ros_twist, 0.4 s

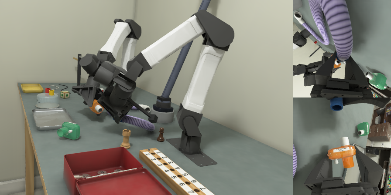R 293 -11 55, 35 60 -72, 60 44 67, 67. L 228 99 48, -2 -75 -67, 75 43 -50, 28. Camera 523 897 329, -43 -88 -22, -90 42 10

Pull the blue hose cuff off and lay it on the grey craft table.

right_twist: {linear: {x: -0.001, y: -0.006, z: 0.025}, angular: {x: -0.35, y: 0.47, z: -0.06}}
right_gripper: {position: 0.056}
left_twist: {linear: {x: -0.020, y: 0.011, z: -0.003}, angular: {x: 0.43, y: -0.46, z: 0.07}}
left_gripper: {position: 0.018}
